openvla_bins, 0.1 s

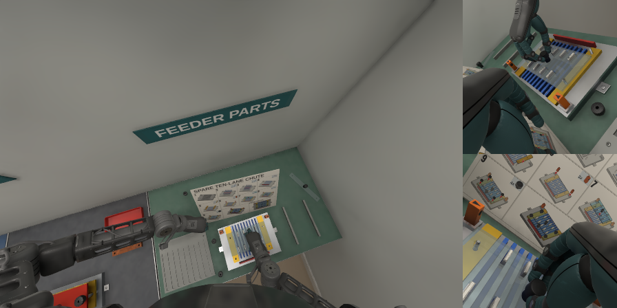R 92 432 819, -4 34 94, -31 -90 31, 13, tips 15 32 124, 24 61 126, 7 60 125, -10 43 56. L -150 349 779, 0 36 93, -100 -5 2, 18, tips 15 -24 124, 15 -70 126, 7 -44 74, -10 -40 66. Base. Head 0 69. Camera 992, 0 -36 -93

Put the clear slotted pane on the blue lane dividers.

128 128 129 128 128 128 0 128 128 128 128 128 128 128 128 128 128 128 128 128 128 128 128 128 128 48 128 128 128 128 128 128 128 128 128 128 128 128 128 128 128 128 128
